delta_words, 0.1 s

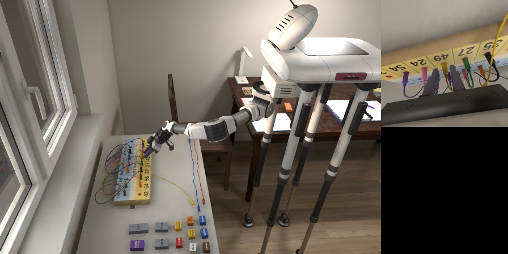R -226 1073 1294, -62 78 -4, 6 -1 -100, 25. Base. Camera 1907, 1 56 83, 100 -2 0

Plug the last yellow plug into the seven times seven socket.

R right 33 up 40 near 12 cw 6 tipright 8
